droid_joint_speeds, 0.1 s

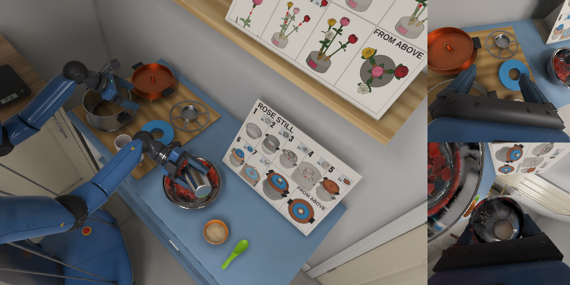R joints -35 19 67 -77 -89 147, 587 -124 153, 57 -79 -22, 60 21 77, 73. L joints 16 -11 129 15 -76 160, 488 273 188, 69 -7 -72, -10 -100 0, 94. Torso joints 754. Base. Camera 389 -522 1050, 28 47 -83, 90 -42 6

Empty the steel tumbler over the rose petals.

[-0.02, 0.06, -0.15, -0.11, -0.04, 0.02, 0.32, 0.00, 0.00, 0.00, 0.00, 0.00, 0.00, 0.00, 0.000, 0.000, 0.000, 0.00]
